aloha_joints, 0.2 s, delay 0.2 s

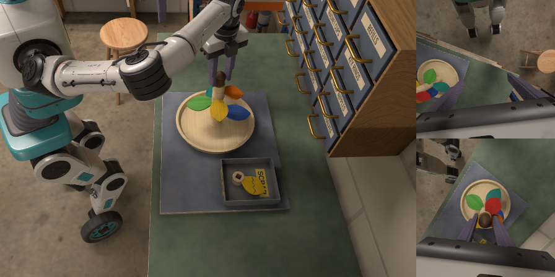R joints -50 128 55 84 -66 91 -63, 493 -361 1038, 0 0 -100, 100 -3 0, 44. L joints 121 4 -95 73 -60 97 -111, 440 -28 1103, 0 0 -100, 0 100 0, 128. Torso joints 336. Camera 37 -935 1762, 34 46 -82, 84 -54 5
[2.105, 0.073, -1.656, 1.273, -1.048, 1.685, -1.933, 1.00, -0.870, 2.243, 0.961, 1.471, -1.157, 1.588, -1.100, 0.34, 0.336]

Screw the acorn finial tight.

[2.104, 0.074, -1.656, 1.275, -1.049, 1.684, -1.932, 1.00, -0.870, 2.244, 0.964, 1.470, -1.157, 1.587, -1.980, 0.34, 0.336]
